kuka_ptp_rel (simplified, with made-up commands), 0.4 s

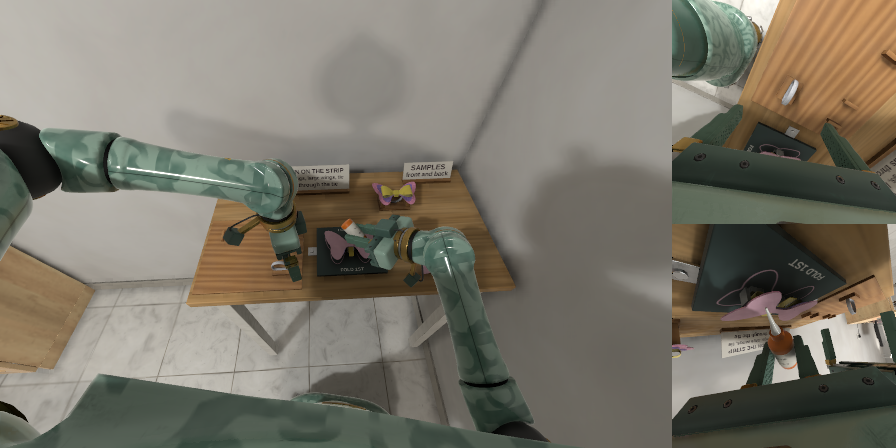R joints 12 1 -17 106 65 -76 -23, 477 6 77, 43 76 -48, -87 50 1, 27. L joints 90 37 -107 111 101 -85 38, 414 147 67, 0 -1 -100, 90 44 -1, 110. Torso joints 337. Base. Head 7 53. Camera 140 9 559, 60 7 -80, 12 -99 0

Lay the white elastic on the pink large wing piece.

R: GRIP(25.1)
L: PTP_REL {A1 -0.72, A2 4.58, A3 0.14, A4 3.35, A5 -1.52, A6 -0.56, A7 -14.20}
